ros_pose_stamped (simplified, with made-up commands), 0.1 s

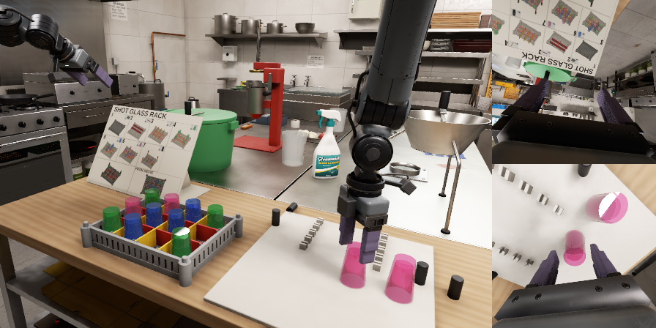R 239 -536 940, 0 0 -100, -77 -64 0, 61. L 423 309 1216, 77 0 -64, 0 100 0, 94. Base. Camera -406 -550 1307, 88 36 -31, 38 -92 3
right_pose: {position: {x: 0.2392, y: -0.5359, z: 0.9395}, orientation: {x: 0.905, y: -0.425, z: 0.001, w: 0.002}}
right_gripper: {position: 0.0608}
left_pose: {position: {x: 0.4231, y: 0.3088, z: 1.2159}, orientation: {x: -0.001, y: 0.906, z: -0.002, w: 0.423}}
left_gripper: {position: 0.0940}
base: {forward: 0.0000, left: 0.0000, turn_left: 0.000}

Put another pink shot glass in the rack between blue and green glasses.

right_pose: {position: {x: 0.2392, y: -0.5359, z: 0.9275}, orientation: {x: 0.905, y: -0.425, z: 0.002, w: 0.002}}
left_pose: {position: {x: 0.4230, y: 0.3088, z: 1.2161}, orientation: {x: -0.001, y: 0.906, z: -0.002, w: 0.423}}
base: {forward: -0.0002, left: 0.0001, turn_left: 0.000}
